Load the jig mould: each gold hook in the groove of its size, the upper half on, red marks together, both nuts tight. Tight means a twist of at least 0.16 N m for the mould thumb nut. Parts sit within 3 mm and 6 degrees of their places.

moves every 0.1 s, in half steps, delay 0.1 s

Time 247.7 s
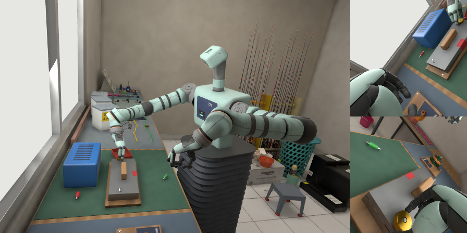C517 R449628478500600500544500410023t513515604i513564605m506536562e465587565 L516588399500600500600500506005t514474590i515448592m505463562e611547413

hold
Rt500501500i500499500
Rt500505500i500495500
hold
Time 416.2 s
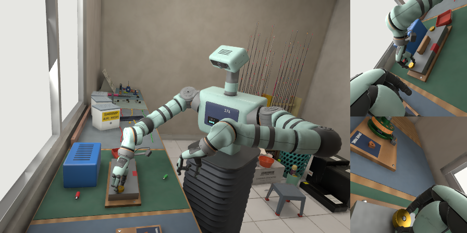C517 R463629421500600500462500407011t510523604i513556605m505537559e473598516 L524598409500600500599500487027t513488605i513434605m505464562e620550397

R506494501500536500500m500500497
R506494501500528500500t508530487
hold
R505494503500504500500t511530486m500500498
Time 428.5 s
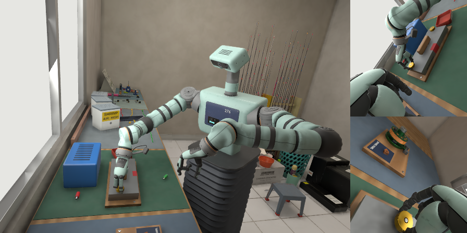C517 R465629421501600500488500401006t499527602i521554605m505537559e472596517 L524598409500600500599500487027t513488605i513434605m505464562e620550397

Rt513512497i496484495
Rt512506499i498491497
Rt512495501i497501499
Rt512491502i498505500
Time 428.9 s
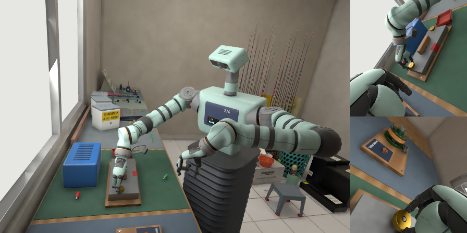C517 R464629421501600500488500401008t502526603i514557606m505537559e472596517 L524598409500600500599500487027t513488605i513434605m505464562e620550397

hold
Rt504496501
Rt500498500i501501500
Rt499499500
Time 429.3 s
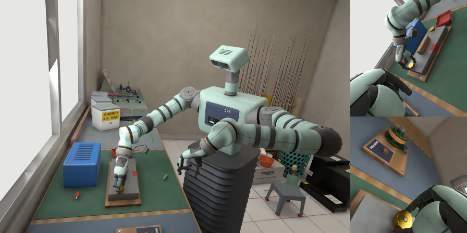C517 R464628421500600500487500401019t514518605i512562606m505537559e472596517 L524598409500600500599500487027t513488605i513434605m505464562e620550397

Rt500501500i499500500
Rt500499500i499500500m500499502
Rm500499503
Rt499501500i500497500
Rt499505500i500493500
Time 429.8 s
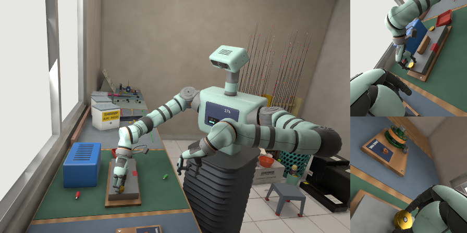C517 R464629421500600500487500401020t513517605i512562606m505536561e472596517 L524598409500600500599500487027t513488605i513434605m505464562e620550397

Rt500505500
Rt500505500i500498500
Rt501502500i501494499
Rt501518495i503479493m500500499
Rt504531487i506466484m500500497
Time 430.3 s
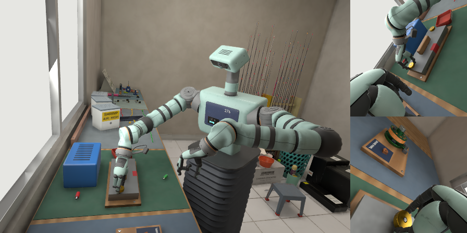C517 R464629421500600500487500401012t512522604i512557605m505536561e472596517 L524598409500600500599500487027t513488605i513434605m505464562e620550397

Rt505538480i508460477
Ri508461478m500500497
Rm500500497
hold
Rm500500497
hold
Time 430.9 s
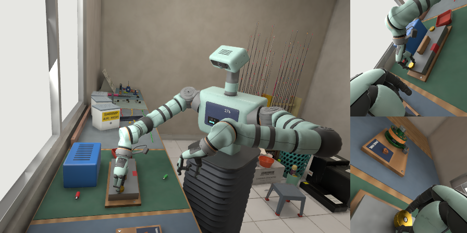C517 R464629421500600500487500401011t511523604i513557605m505536556e472597517 L524598409500600500599500487027t513488605i513434605m505464562e620550397

hold
Rm500500498
hold
hold
Rm500501499
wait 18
R501496503502504501500
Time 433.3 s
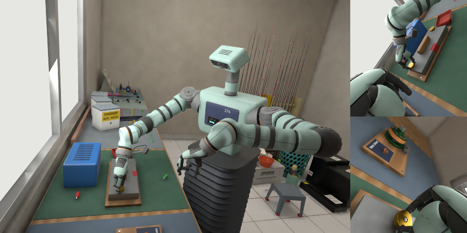C517 R464629421500600500487500401011t511523604i513557605m505537553e472597517 L524598409500600500599500487027t513488605i513434605m505464562e620550397

R501496503502508501500
R501496503500508500500
R501496503500508500500
R501496503500508500500
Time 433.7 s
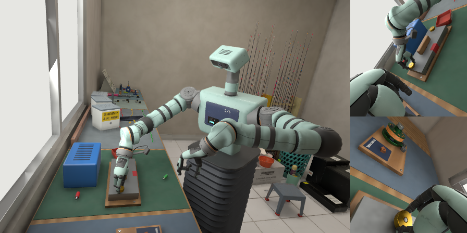C517 R464629421500600501482501402011t510523604i513557605m505537553e472597516 L524598409500600500599500487027t513488605i513434605m505464562e620550397

R498496504500508500500
R498496504500508500500
R501496503500508500500
R498496504500508500500
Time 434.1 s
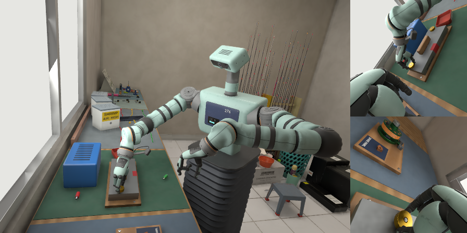C517 R465629421500600500476500403011t509523604i513557605m505537553e472597516 L524598409500600500599500487027t513488605i513434605m505464562e620550397

R498496504500508500500
R498496504500510500500
R498496504500510500500t510536481
R498496504502508501500
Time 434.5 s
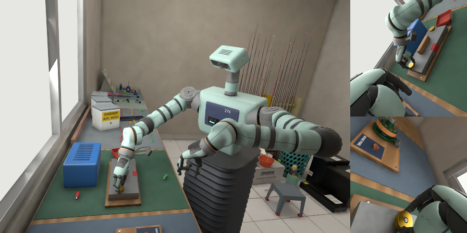C517 R465629421501600500470500405011t508524604i514557605m505537553e473598516 L524598409500600500599500487027t513488605i513434605m505464562e620550397

R498496504502508501500
R498496504499508502500
R498496504499510502500t512537481
R498496504500510500500
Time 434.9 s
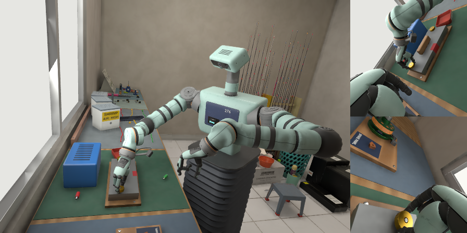C517 R465629421500600500465500406011t507524603i514557605m505537553e473598516 L524598409500600500599500487027t513488605i513434605m505464562e620550397

R498496504500508500500
R498496504500506500500
Rt514537480
R498496504502504501500
